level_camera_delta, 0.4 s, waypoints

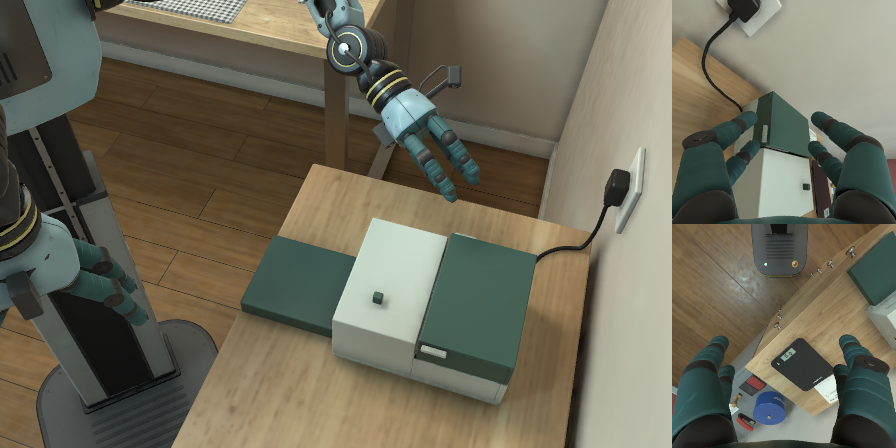R -245 531 313, 0 100 0, 90 0 44, 112, tips 19 -66 131, 19 66 131, -19 66 131, -19 -66 131. L 158 656 601, 58 36 -73, -19 -81 -56, 55, tips 19 36 131, 19 -36 131, -19 -36 131, -19 36 131. Camera 818, 0 78 63, 100 0 0

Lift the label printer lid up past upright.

R501500500500500500500 L509526485500500500501t500500500i500499500m500499500r500501500
